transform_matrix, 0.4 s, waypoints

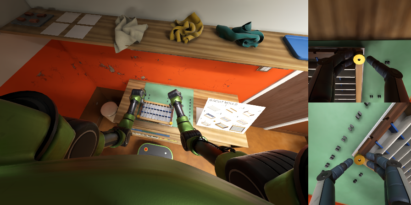R 555 -100 892, -8 7 -99, -66 74 10, 31, tips 0 -24 145, 12 23 147, -12 24 147. L 568 209 884, 0 0 -100, 99 -11 0, 31, tips 0 25 145, 12 -23 146, -12 -23 147. Base. Camera 97 12 1789, 45 8 -89, 18 -98 0
right matrix: -0.747 -0.660 -0.076 0.555 -0.664 0.744 0.071 -0.100 0.010 0.104 -0.995 0.892; gripper: 0.031; thumb: 0.000 -0.024 0.145; index: 0.012 0.023 0.147; middle: -0.012 0.024 0.147
left matrix: 0.114 0.994 0.002 0.568 0.994 -0.114 -0.002 0.209 -0.002 0.003 -1.000 0.884; gripper: 0.031; thumb: 0.000 0.025 0.145; index: 0.012 -0.023 0.146; middle: -0.012 -0.023 0.147
base: 0.000 0.000 0.000

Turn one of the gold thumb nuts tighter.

right matrix: 0.141 -0.986 -0.085 0.557 -0.990 -0.140 -0.015 -0.100 0.003 0.086 -0.996 0.886; thumb: 0.000 -0.025 0.145; index: 0.012 0.024 0.147; middle: -0.012 0.023 0.147
left matrix: 0.114 0.994 0.003 0.569 0.994 -0.114 -0.001 0.209 -0.001 0.003 -1.000 0.884
